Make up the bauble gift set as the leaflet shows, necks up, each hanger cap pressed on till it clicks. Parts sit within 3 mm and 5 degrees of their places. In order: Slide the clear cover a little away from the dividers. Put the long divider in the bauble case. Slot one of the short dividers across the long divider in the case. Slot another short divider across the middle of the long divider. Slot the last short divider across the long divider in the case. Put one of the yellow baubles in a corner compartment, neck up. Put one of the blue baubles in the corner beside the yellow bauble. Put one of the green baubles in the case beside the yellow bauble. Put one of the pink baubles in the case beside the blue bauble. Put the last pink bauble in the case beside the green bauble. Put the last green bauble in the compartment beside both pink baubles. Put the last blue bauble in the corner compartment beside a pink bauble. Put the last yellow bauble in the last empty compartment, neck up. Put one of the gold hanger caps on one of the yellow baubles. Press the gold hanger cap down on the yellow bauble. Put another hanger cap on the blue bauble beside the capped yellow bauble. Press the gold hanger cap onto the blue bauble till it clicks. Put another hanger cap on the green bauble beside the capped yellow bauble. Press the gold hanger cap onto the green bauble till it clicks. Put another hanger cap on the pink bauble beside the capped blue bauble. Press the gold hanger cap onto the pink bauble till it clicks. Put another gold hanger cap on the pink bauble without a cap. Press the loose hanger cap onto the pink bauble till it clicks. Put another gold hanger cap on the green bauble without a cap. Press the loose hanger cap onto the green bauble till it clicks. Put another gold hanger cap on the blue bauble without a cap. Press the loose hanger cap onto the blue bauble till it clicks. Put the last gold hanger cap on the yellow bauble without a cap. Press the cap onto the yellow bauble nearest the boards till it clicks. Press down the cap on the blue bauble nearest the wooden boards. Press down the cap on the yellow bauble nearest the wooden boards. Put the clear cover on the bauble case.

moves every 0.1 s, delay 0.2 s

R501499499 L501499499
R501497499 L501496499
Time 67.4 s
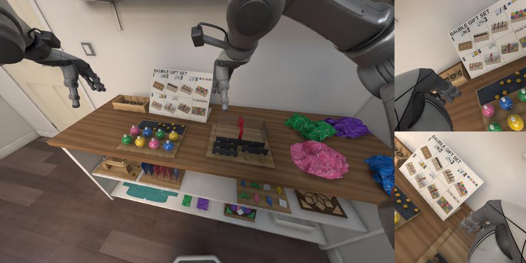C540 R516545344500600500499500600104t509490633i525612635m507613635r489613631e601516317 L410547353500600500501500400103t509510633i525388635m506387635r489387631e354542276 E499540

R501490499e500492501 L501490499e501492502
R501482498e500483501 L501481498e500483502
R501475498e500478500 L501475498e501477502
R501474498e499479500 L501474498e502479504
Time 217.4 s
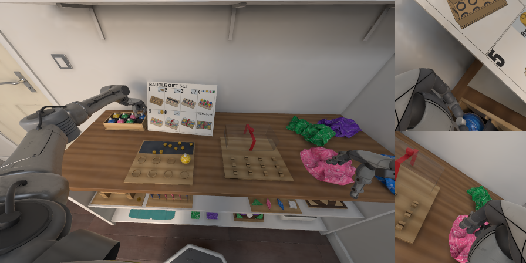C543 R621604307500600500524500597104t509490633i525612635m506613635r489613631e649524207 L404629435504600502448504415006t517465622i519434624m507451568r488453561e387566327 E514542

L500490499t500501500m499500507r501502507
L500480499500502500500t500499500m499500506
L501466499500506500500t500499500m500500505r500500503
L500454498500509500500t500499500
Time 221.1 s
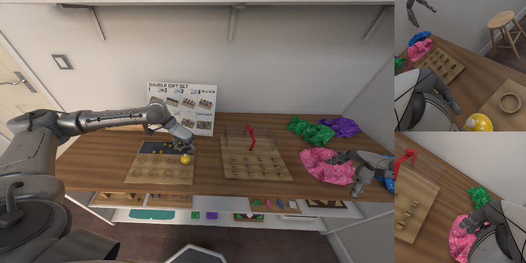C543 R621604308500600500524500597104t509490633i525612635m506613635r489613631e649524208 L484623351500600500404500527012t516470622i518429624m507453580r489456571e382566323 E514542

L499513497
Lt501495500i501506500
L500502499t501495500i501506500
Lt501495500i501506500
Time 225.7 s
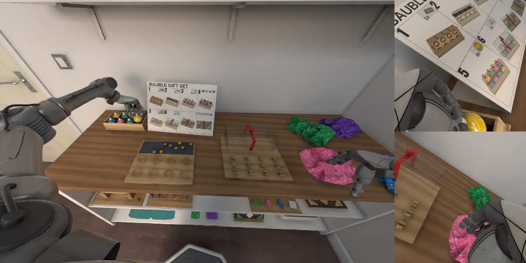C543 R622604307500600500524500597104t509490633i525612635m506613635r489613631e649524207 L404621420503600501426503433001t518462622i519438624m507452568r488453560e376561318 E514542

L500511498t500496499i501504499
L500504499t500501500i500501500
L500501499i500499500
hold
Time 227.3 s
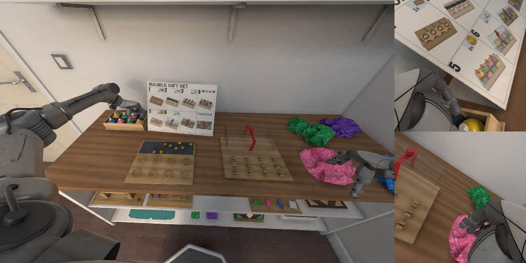C543 R622604307500600500524500597104t509490633i525612635m506613635r489613631e649524207 L406624418503600501426503433015t516472622i518427624m507453579r489457571e375563317 E514542

L537506465
L537509465
L537511465499500500500
L537512465
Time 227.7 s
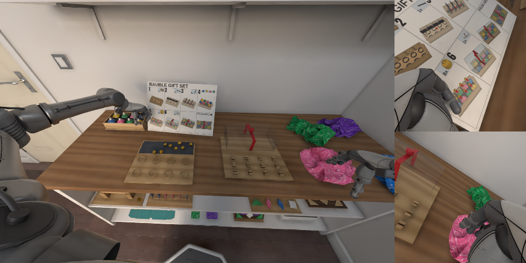C543 R622603308500600500524500597104t509490633i525612635m506613635r489613631e649524207 L420624405502600501426502433015t516471622i518427624m507453580r489457571e368556310 E514542

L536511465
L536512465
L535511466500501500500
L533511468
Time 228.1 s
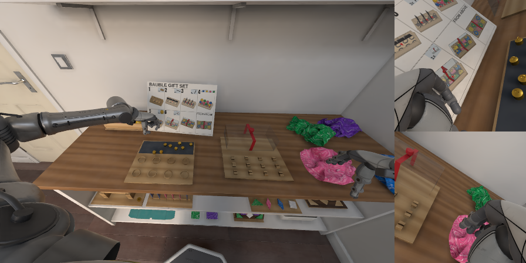C543 R622603308500600500524500597104t509490633i525612635m506613635r489613631e649524207 L436629390501600501426501433015t516471622i518427624m507453580r489457571e365557306 E514542

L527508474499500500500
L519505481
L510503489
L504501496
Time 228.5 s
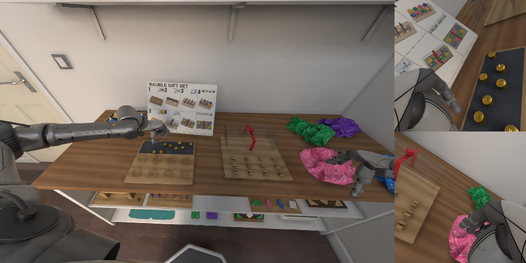C543 R622604308500600500524500597104t509490633i525612635m506613635r489613631e649524208 L449633378500600500426500433015t516471622i518427624m507453580r489457571e365562305 E514542

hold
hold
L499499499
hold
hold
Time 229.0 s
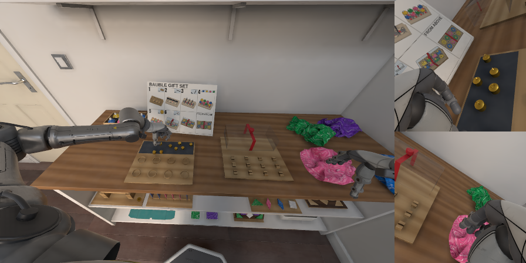C543 R622604308500600500524500597104t509490633i525612635m506613635r489613631e649524207 L451634376500600500426500433015t516471622i518427624m507453580r489457571e365564305 E514542

L499499499
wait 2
L498500499
L492500501
L486499503
L483499503
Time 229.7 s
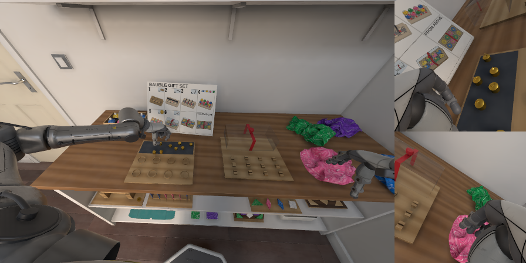C543 R622604308500600500524500597104t509490633i525612635m506613635r489613631e649524207 L450634376501600500426500433015t516471622i518427624m507453580r489457571e365563305 E514542

L483499502
L489499501
hold
hold
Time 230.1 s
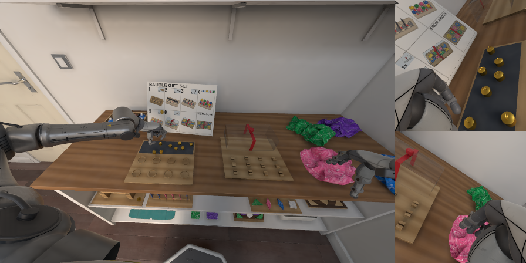C543 R622603308500600500524500597104t509490633i525612635m506613635r489613631e649524207 L443634378501600500426500433015t516471622i518427624m507453580r489457571e363560302 E514542

hold
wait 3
L501500500
hold
L500499499
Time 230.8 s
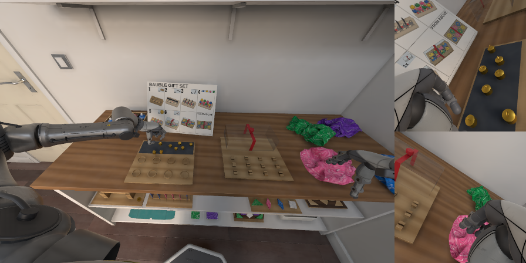C543 R622603308500600500524500597104t509490633i525612635m506613635r489613631e649524208 L443634378501600500426500433015t516471622i518427624m507453580r489457571e363560302 E514542

hold
L500500499
L504505498
L507510497t500499500i500502500
L505513498501500501500t501495500i501505500
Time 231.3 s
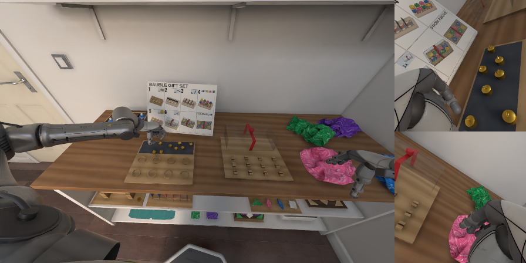C543 R622603308500600500524500597104t509490633i525612635m506613635r489613631e649524208 L444634378501600500426500433015t516471622i518427624m507453580r489457571e363560302 E514542

L501513499
L500509499t501495500i501505500
Lt501495500i500505500
L499500499i500505500
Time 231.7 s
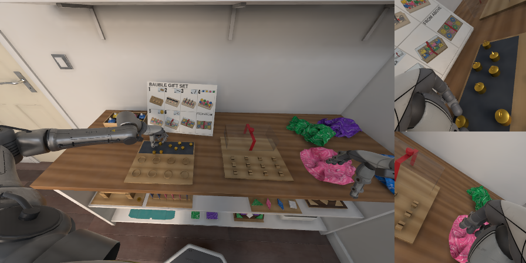C543 R622604308500600500524500597104t509490633i525612635m506613635r489613631e649524207 L446640377500600500426500433009t517467622i519432624m507453580r489457571e364565303 E514542

Lt500499500i500502500
L499499499t500498499i500502498
L498492499500499500500t500495498i501505497m500500497r500500497
L496483501500497500500t500492497i501507496
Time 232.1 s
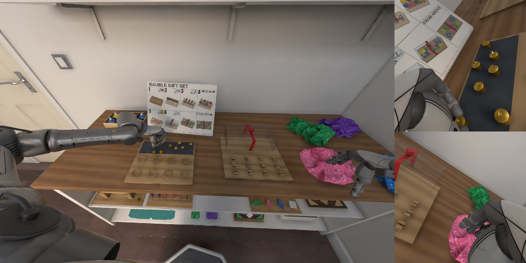C543 R622604308500600500524500597104t509490633i525612635m506613635r489613631e649524208 L446640377500600500426500433005t517465622i518434624m507453580r489457571e364565303 E514542

L484478509500492500500t500493498i501507498m500500496r500500497e497484498
L471478518500487500500t500494498i501505498m500500497r500500497e495481495
L460481525500484499500t500497499i501503499m500500497r500500497
L455486528500483499500t500498500i500502500m500500497r500500497
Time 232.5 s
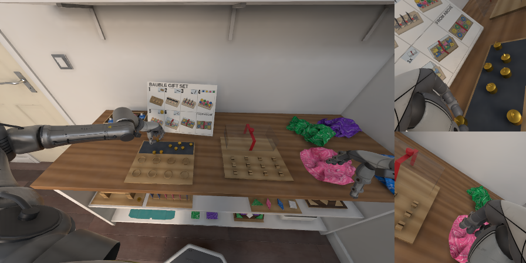C543 R622604308500600500524500597104t509490633i525612635m506613635r489613631e649525208 L441634380500600500432500427004t517464622i519435623m507453576r489457568e363561302 E514542

L454489529500483500500t500498500m500500497r500499498
L453490529500484501500t500497499i500503499m500500497r500499498
L453489529501484501500t500496499i501504498r500499498
L454489529501484501500t500495498i501505497m500499498r500499498
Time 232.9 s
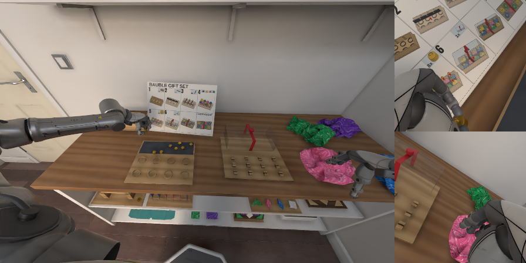C543 R622604308500600500524500597104t509490633i525612635m506613635r489613631e650525208 L422628393501600500452500412005t517465622i518434624m507453573r489456565e361555300 E514542

L454490529500484501500t500494498i501506497m500499498r500499498
L454491529500483501500t500493498m500499498r500499498
L454490529501483501500t500493498i501506498m500500498r500499498
L453490529501484501500t500493498m500500498
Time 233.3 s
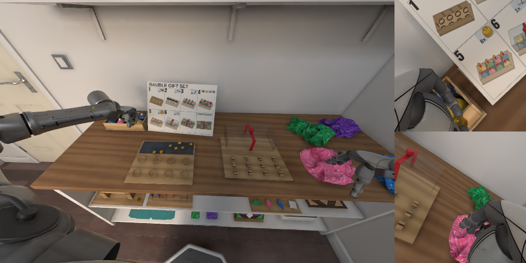C543 R622604308500600500524500597104t509490633i525612635m506613635r489613631e649525208 L401624406501600499474499403004t517464622i519435623m507452570r489455562e362554300 E514542

L454490529501484501500t500493498r500499499e511503515
L454490529501484501500t500493498i501507497
L454490529501483501500t500493498
L454493529501483501500t500493498
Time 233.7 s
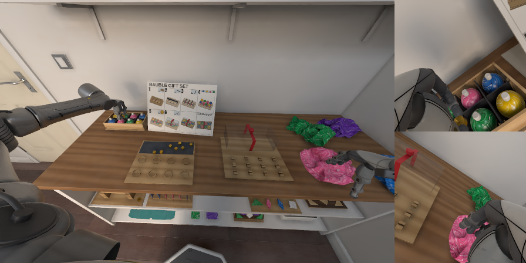C543 R622604308500600500524500597104t509490633i525612635m506613635r489613631e650524207 L381620418501600500498500400004t517464622i519435623m507452568r489454560e365556305 E514542

L456498528501482501500t500493498
L462504524500483502500t500493498
L475510516500486502500t500493498
L488512508501490502500t500493498
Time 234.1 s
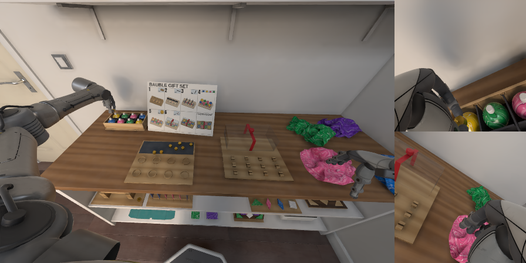C543 R622604308500600500524500597104t509490633i525612635m506613635r489613631e650524207 L360619432502600500527499404004t517464622i519435623m507452568r489453560e377561320 E514542

L496508502t500493498
Lt500494498i501506498
Lt500497499i501503499
L501499499500500501500t499497499m500500502r500501502
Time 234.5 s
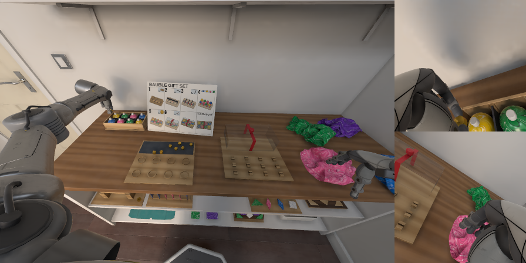C543 R622604307500600500524500597104t509490633i525612635m506613635r489613631e649524207 L356622434501600500535500406004t517464622i519435623m507452568r489453560e382564323 E514542

L502500500t499497499m500500503
L506504503t499497499i500503499m500501503r500501503
L509507506t500497499m500501502
L507508504
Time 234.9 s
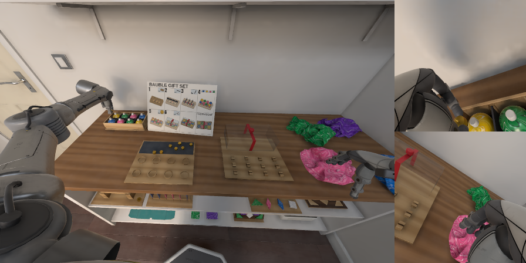C543 R622604307500600500524500597104t509490633i525612635m506613635r489613631e649524207 L357623435500600500535500406004t517464622i519435623m507452570r489454562e383565324 E514542

L503507501
L500506499
L500506498t499498499i500502499m500500501
L501504498t500499500i500501500
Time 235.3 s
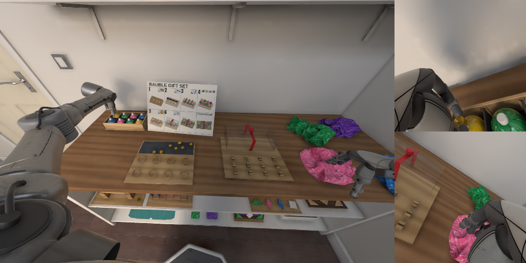C543 R621604307500600500524500597104t509490633i525612635m506613635r489613631e649524207 L359626436500600500535500406004t517464622i518435623m507453571r489454563e386566326 E514542

L501502499t500501500i500499500m500500499
Lm500500499
L500499498t500501500i500499500
Lt500501500i500499500
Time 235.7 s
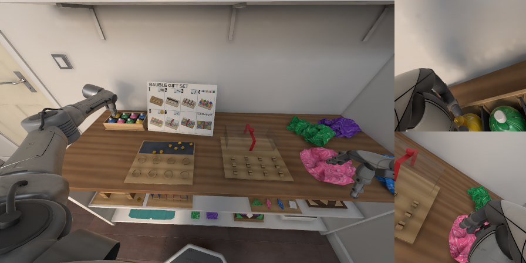C543 R622604307500600500524500597104t509490633i525612635m506613635r489613631e649524207 L359629437500600500535500406006t517465622i518434624m507453571r489454563e386568326 E514542

Lt500502500i500498500
hold
Lm500500504r500501503
Li500499500m500500506r500501505
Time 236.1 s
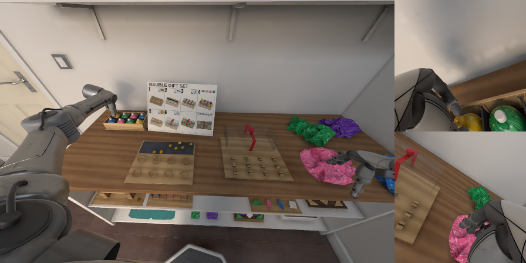C543 R622604307500600500524500597104t509490633i525612635m506613635r489613631e649524207 L359629436500600500535500406008t517467622i518432624m507453571r489454563e386568326 E514542

L501498498m500500507r500501505
Lm499500505r500501504
Lr500501503
Lm500500502
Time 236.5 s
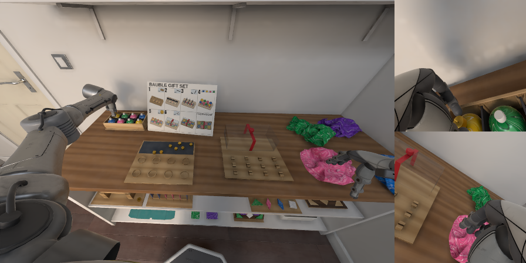C543 R622604307500600500524500597104t509490633i525612635m506613635r489613631e649524207 L359628436500600500535500406009t517468622i518431624m507453579r489456569e386568326 E514542

hold
L500497498m500500501r500500501
L498494498
L498492499t500497500i500504500
L499492499t501496500i500505500
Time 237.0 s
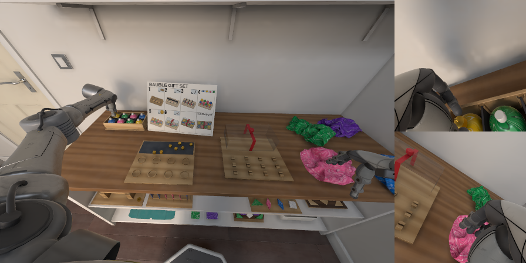C543 R622604307500600500524500597104t509490633i525612635m506613635r489613631e649524207 L359628436500600500535500406009t517468622i518431624m507453580r489457571e386568326 E514542

L500493499i500505500
Lt501496500i501505500
L501498498t501496500i501505500
Lt501496501i501505500
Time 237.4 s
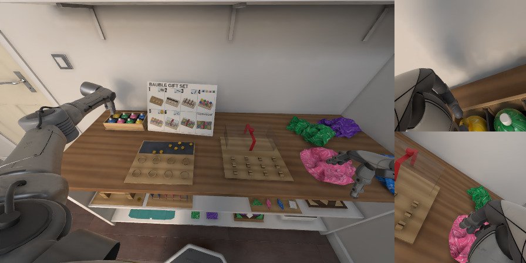C543 R622604307500600500524500597104t509490633i525612635m506613635r489613631e649524207 L358625437500600500535500406003t517464622i518435624m507453580r489457571e386566326 E514542

L500500498t501496501i500505500
L500501498t501496500i500505499
L501503498t500497499i500503498
L501506498t500493497i501507496m500500498r500500497
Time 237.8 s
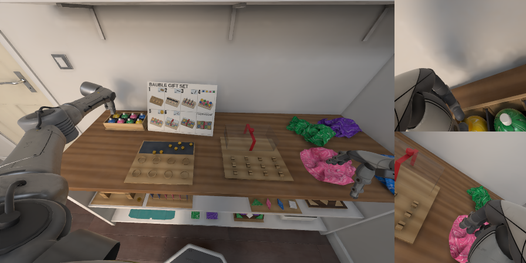C543 R622604307500600500524500597104t509490633i525612635m506613635r489613631e649524207 L358625437500600500535500406000t518460623i519439625m507453580r489457571e386566326 E514542

L500508499t501489495i502511494m500500496
L500509499t501490496i502510495r500500497
L501509498t500495499i501506498m500500497r500500497
L500509498t500497500i501504499m500500497r500500497
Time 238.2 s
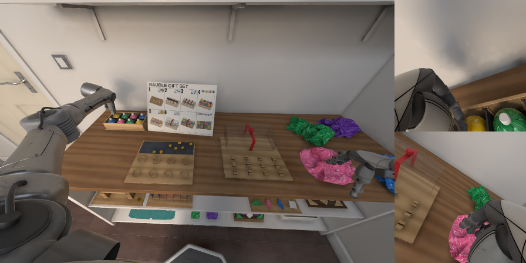C543 R621604308500600500524500597104t509490633i525612635m506613635r489613631e649525208 L358626437500600501535501406000t518459621i519440623m507453577r489457569e386567327 E514542

Lt500497500r500499497
hold
hold
L500505498
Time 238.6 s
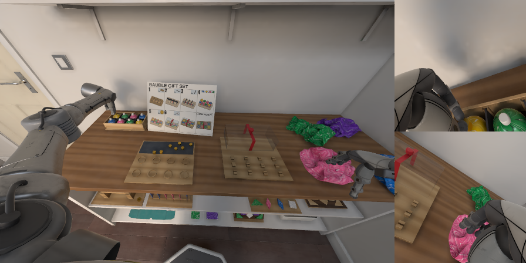C542 R621604308500600500524500597104t509490633i525612635m506613635r489613631e649525208 L358626437500600501535501406000t518459621i520440623m507453574r489456565e386567327 E514542

L500501498t500498500i500503499r500500501
L500500498t500499500i500501500r500500501
Lt500501500i500500499r500500499
L500500498i500499500r500500499
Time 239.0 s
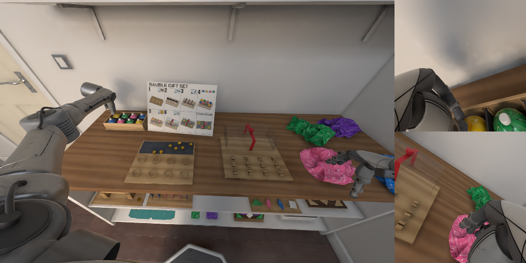C543 R622604308500600500524500597104t509490633i525612635m506613635r489613631e649525208 L358626437500600500535500406000t518459621i519440623m507453574r489456565e386567327 E514542

Lt500502500i500499500
L501499499i500498500
L501497498t500504500i500496500
L501490498t499508500i499491500m500500502r500500502
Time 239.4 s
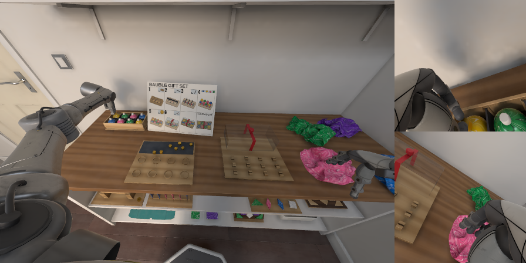C543 R621604307500600500524500597104t509490633i525612635m506613635r489613631e649524207 L358626437500600500535500406000t518460621i519439623m507453574r489456565e386567326 E514542

L503481496500502499500t498510501i498490501r500501504
L517476490501505499500m500500505r500501505e479486486
L532477483501508500500r500501504e470483476
L543486477500509500500m500500504r500500503e473486475
